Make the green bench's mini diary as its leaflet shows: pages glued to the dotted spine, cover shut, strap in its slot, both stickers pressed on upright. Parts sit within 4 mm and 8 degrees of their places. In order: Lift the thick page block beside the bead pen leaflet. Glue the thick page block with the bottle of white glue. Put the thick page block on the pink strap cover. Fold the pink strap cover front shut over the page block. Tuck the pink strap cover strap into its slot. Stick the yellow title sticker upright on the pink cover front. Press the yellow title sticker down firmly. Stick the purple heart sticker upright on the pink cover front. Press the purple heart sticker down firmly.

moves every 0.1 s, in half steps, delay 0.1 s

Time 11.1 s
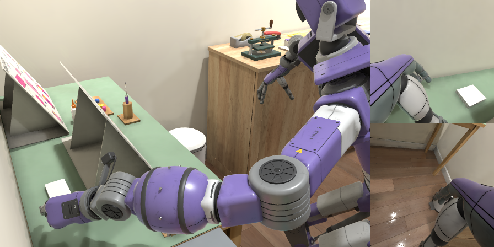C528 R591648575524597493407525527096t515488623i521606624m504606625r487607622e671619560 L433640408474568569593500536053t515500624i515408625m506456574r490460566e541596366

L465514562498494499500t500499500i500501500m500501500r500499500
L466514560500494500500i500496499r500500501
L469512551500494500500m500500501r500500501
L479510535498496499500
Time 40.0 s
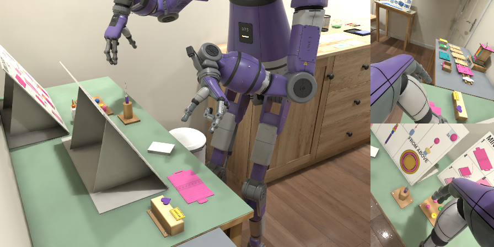C528 R443600571517597519443526422096t515489623i524603625m506605625r490540566e481573642 L511611454448563442424498565051t515498624i515408625m506457574r490460566e586606503

R461562503464520481500t500513500i500489500m500488500 L578500483e567514551
R441574505455526478500t500512500i500491500m500488500 L596500481e581510560
R423576501451528476500t500506500i500496500m500490500 L603500477e592496539
R406574495449530476500t500506500i500496500m500495500 L604500475e601482514
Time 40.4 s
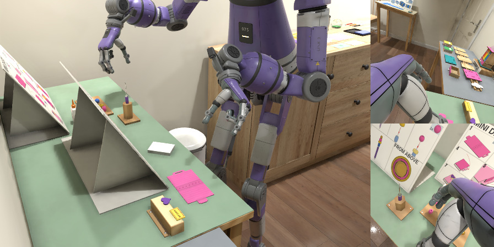C528 R435612570532594491434515426068t515505624i524586626m506589625r490540566e490582639 L527611451448563443425498566051t515498624i515408625m506457574r490460566e600608511

R399568486450532474500t500505500 L599500478e601474502
R398558477451530476500t501519499i499491500m500493499r500500498 L583500482
R399550469453528477500t500502500i500499500m500498500r500500501 L558500486
R406542460457528478500t500497500m501500500r500500501 L532500492
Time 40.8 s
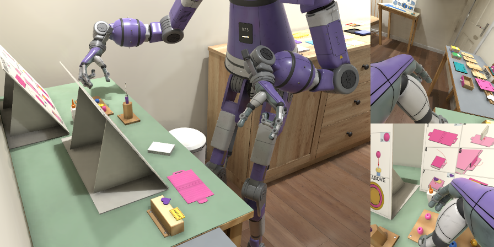C528 R415627566542575449421503439053t515514624i524581626m506583625r490540566e484591625 L548611446448563442425498566051t515498624i515408625m506457574r490460566e622603513

R415536453460526480500m500503500r500500501 L514500496
R434526453467522484500i500502500
R452516462476516489500
R474510478487510493500
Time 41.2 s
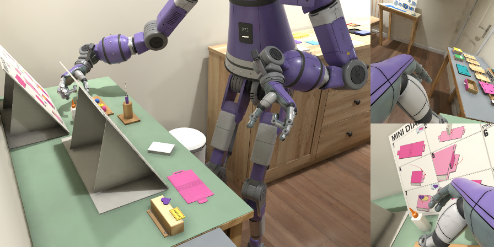C528 R396634556540548422411500454056t515511624i524582626m506583625r490540566e468592606 L552610445448563442425498566051t515498624i515408625m506457574r490460566e626601514

R488504492
hold
hold
hold
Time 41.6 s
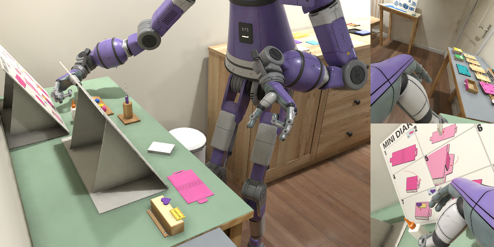C528 R393635552538542418409500458057t515511624i524583626m506583625r490540566e464590601 L552610445448563442424498565051t515498624i515408625m506457574r490460566e626601514

R507508487t500506500i500495500m500495500
R513518475i500490500m500490500
R516524467i500490500m500490500
R516524465t500504500i500494500m500496500
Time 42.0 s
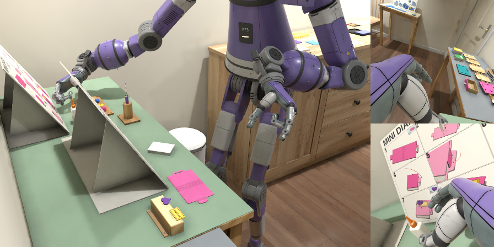C528 R394637550538543418409500458048t515515624i524578626m506578625r490540566e465591600 L552610445448563442424498565051t515498624i515408625m506457574r490460566e626601514

R516522467t500504500m500497500
R514516473
R512512477t499500500i500499500m501500500
R509510480t500504499i500497499m500498499r500500499
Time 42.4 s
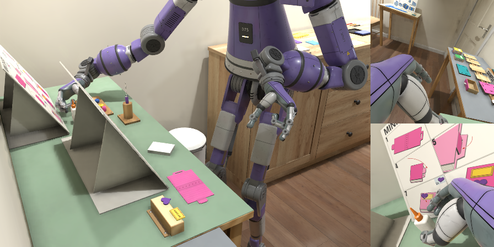C528 R398642542538543418409500458037t515520624i524572626m506572625r490540566e469594596 L552610445448563442424498565051t515498624i515408625m506457574r490460566e626601514

R504506489t500502500i500500499m500500501r500499500
R501502496t500503500i500499500m500499500r500500499
Rt500506500i500498500m500497500r500500498
Rt500502500i500499500m500497500r500501500
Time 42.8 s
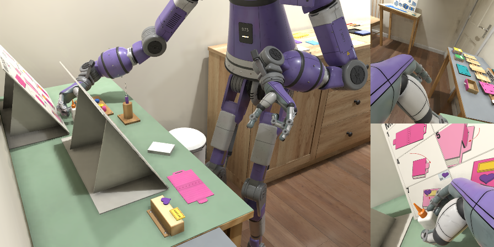C528 R399643540538543418409500458035t515522624i524571625m506572625r490540566e469595595 L552610445448563442424498565051t515498624i515408625m506457574r490460566e626601514

R500500500t500504500i500495500m500496500r500500501
Rt500503500m500496500
Rm500495500
Rt500504500i500495500m500496500
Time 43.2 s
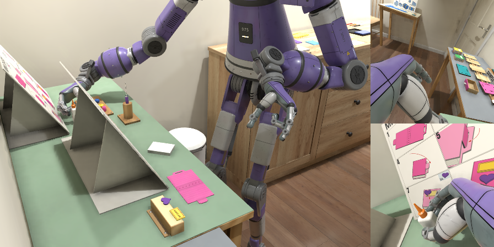C528 R399643540538543418409500458026t515526624i524567625m506567625r490540566e469595595 L552610445448563442424498565051t515498624i515408625m506457574r490460566e626601514

Rm500496500
Rt500504500i500495500m500495500
Rt500501500i500495500
Ri500499500m500500499
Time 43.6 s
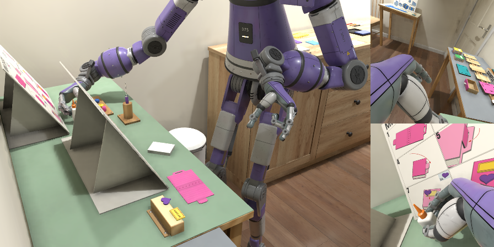C528 R399643540538543418409500458018t515529624i524562625m506562625r490540566e469595595 L552610445448563442424498565051t515498624i515408625m506457574r490460566e626601514

Rt500506498i499498499m500499499r500500499
Rt501512497i499497498m500497498r500500497
Ri499495498m500496498
Rt501511497m500495498r500500497
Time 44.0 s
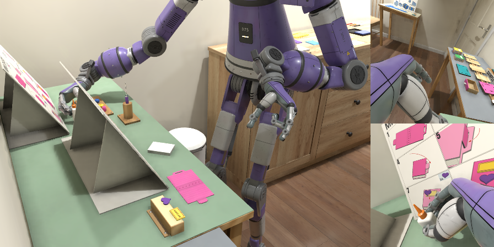C528 R399643540538543418409500458016t515530624i523562625m506562625r490540565e469595595 L552610445448563442424498565051t515498624i515408625m506457574r490460566e626601514

Rr500500497
hold
Rr500500497
hold
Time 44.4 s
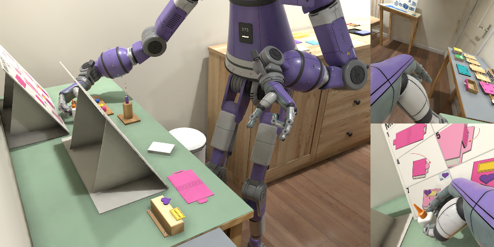C528 R399643540538543418409500458016t515531624i523562625m507562625r490540560e469595595 L552610445448563442424498565051t515498624i515408625m506457574r490460566e626601514

R500496500r500501497
R507480498
R514460496503498503500
R525432496505496504500r500501498
R535408491507492505500
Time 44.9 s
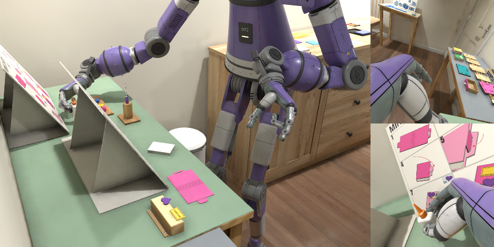C528 R400638540538544419409500458016t515531624i523562625m507562625r490541557e473597598 L552610445448563442424498565051t515498624i515408625m506457574r490460566e626601514

R546396484511488510500
R553394476517482517500
R563394465524474523500
R569404454529468527500
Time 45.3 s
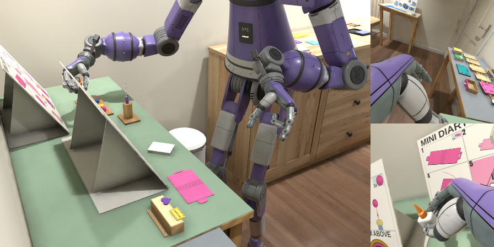C528 R410617537540555427413497450016t515531624i523562625m507562625r490542556e480598610 L552610445448563442424498565051t515498624i515408625m506457574r490460566e626601514

R577412444531464532500e463470515
R583422438530462536500
R588430431527458539500
R591444428523458538500
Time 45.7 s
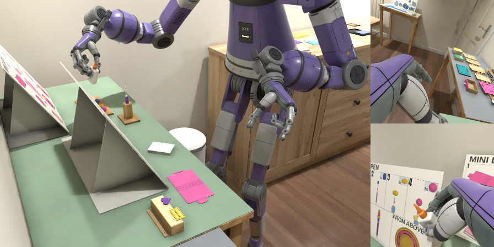C528 R427598526539579454430493428016t515531624i523562625m507562625r490542556e473591614 L552610445448563442424498565051t515498624i515408625m506457574r490460566e626600514

R592452426520458539500
R595460423520456541500e439470434
R598468420517454542500e448480412
R597478418513456541500e464488396
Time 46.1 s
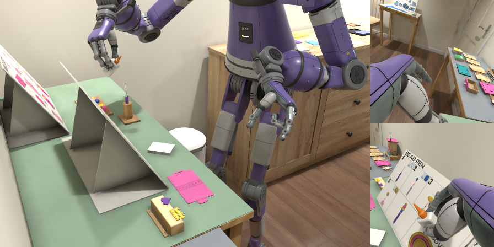C528 R447589511523595480460490409016t515531624i523562625m507562625r490542556e459584605 L552610445448563442424498565051t515498624i515408625m506457574r490460566e626601514

R597486418509456541500e480494387
R597494418506454542500e496496386
R599502418504452544500e508498386
R599510416500452547500
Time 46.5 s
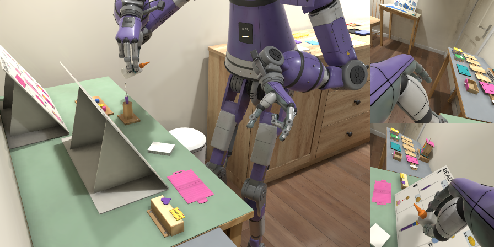C528 R467586493496600492496492400016t515531624i523562625m507562625r490542556e454582581 L552610445448563442424498565051t515498624i515408625m506457574r490460566e626601514

R594522421499454546500
R589528421495454545500
R584538424493454544500
R582548425490452545500
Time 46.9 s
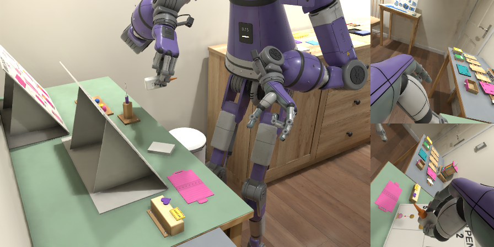C528 R486589475465592485533497406016t515531624i523562625m507562625r490542556e460581559 L552610445448563442424498565051t515498624i515408625m506457574r490460566e626601514

R574558429486454546500
R566568432484454545500
R557578440481454546500
R546586446480456546500
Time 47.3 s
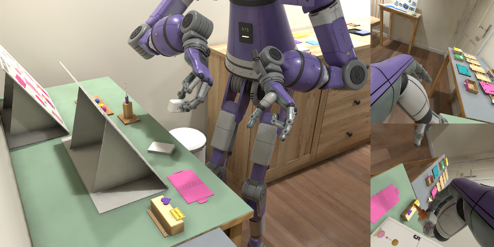C528 R502601458444573461563508423016t515531624i523562625m507562625r490542556e468583548 L552610445448563442424498565051t515498624i515408625m506457574r490460566e626601514

R536600453476458544500
R520604460475460542500
R511606470473460541500
R502600475474464538500
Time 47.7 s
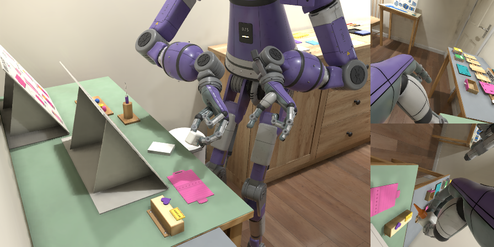C528 R510620445439543433579522443016t515531624i523562625m507562625r490542556e474588548 L552610445448563442424498565051t515498624i515408625m506457574r490460566e626601514

R501582485479472529500
R498556493487482519500
R496532499495492509500
hold
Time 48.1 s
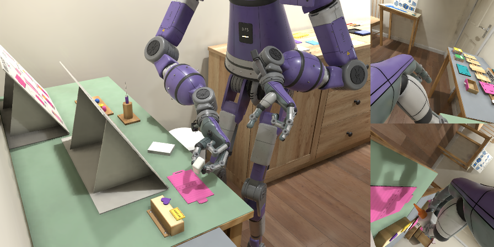C528 R511635441448517416583533456016t515531624i523562625m507562625r490542556e480594552 L552610445448563442424498565051t515498624i515408625m506457574r490460566e626601514

hold
hold
hold
R499514502501500496500
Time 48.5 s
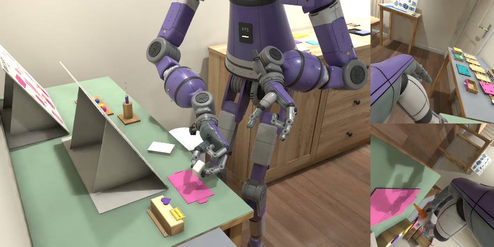C528 R511637441449517416583534456016t515531624i523562625m507562625r490542556e481595553 L552610445448563442424498565051t515498624i515408625m506457574r490460566e626601514

R501526504502502494500
R501526503
R499520502501500498500
R492510497
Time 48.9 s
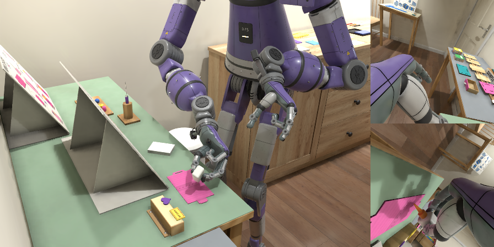C528 R511641441449519416584532456016t515531624i523562625m507562625r490542556e484597554 L552610445448563442424498565051t515498624i515408625m506457574r490460566e626601514

R487504493
R482500490e493492491
R481500489e491490490
R481500489
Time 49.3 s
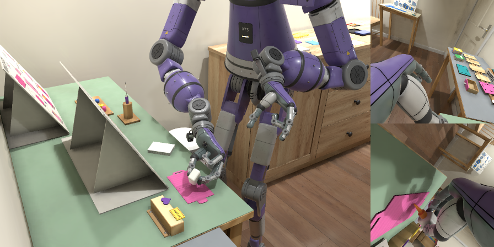C528 R508642440449519416584532456016t515531624i523562625m507562625r490542556e484596553 L552610445448563442424498565051t515498624i515408625m506457574r490460566e626601514

R480500491
R481500489
R481500489
R482500490
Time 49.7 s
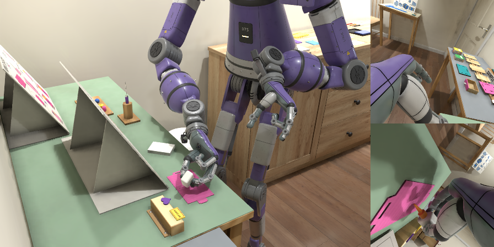C528 R503642437449519416584532456016t515531624i523562625m507562625r490542556e483595551 L552610445448563442424498565051t515498624i515408625m506457574r490460566e626601514

R480500491
R480500491
R482498490
R484494490
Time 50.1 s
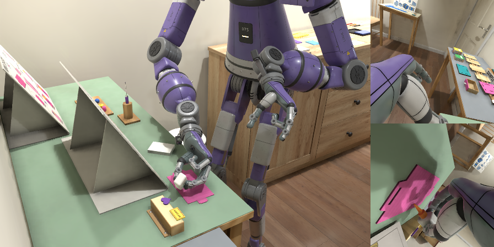C528 R499642435449519416584532456016t515531624i523562625m507562625r490542556e482594550 L552610445448563442424498565051t515498624i515408625m506457574r490460566e626601514

R487486493
R492478497
R496474499
R496484499
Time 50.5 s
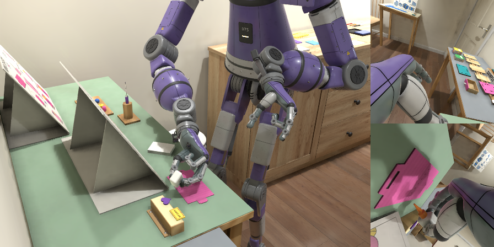C528 R497639434449519416584532456016t515531624i523562625m507562625r490542556e479592549 L552610445448563442424498565051t515498624i515408625m506457574r490460566e626601514

hold
hold
hold
R503512503
R504526506499500502500
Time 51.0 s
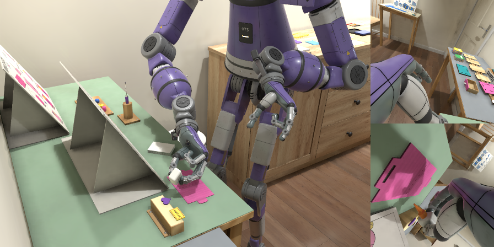C528 R497638434449519416584532456016t515531624i523562625m507562625r490542556e478591549 L552610445448563442424498565051t515498624i515408625m506457574r490460566e626601514

R502528505
R501520503
hold
hold
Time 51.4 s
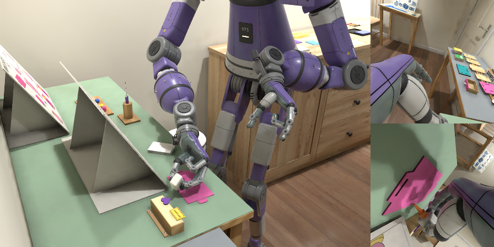C528 R497643435449518416584532456016t515531624i523562625m507562625r490542556e482594550 L552610445448563442424498565051t515498624i515408625m506457574r490460566e626601514

hold
R507502505
R516500510
R519500511
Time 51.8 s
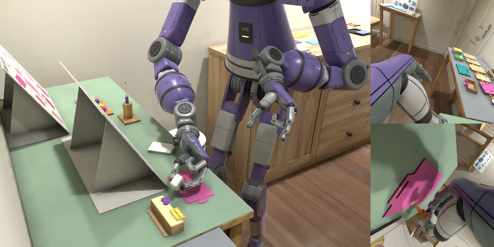C528 R498643435449518416584532456016t515531624i523562625m507562625r490542556e483594550 L552610445448563442424498565051t515498624i515408625m506457574r490460566e626601514

R520500509
R520500509
R520498509
R518500510
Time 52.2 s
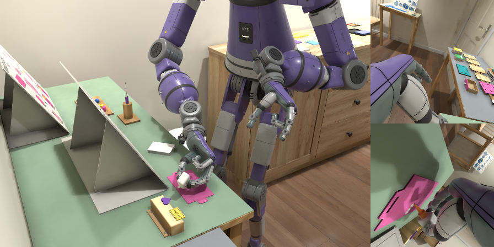C528 R502643437449518416584532456016t515531624i523562625m507562625r490542556e483595552 L552610445448563442424498565051t515498624i515408625m506457574r490460566e626601514

R518500510
R519500511
R519500511
R518500509
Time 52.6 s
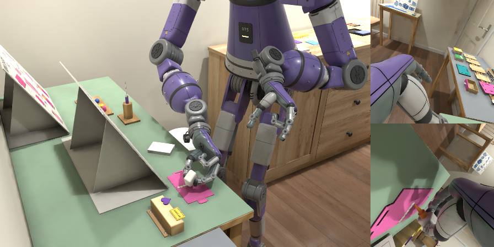C528 R506643440449518416584532456016t515531624i523562625m507562625r490542556e484596553 L552610445448563442424498565051t515498624i515408625m506457574r490460566e626601514

R518498509
R516492508
R513488507
R507480505e481488493
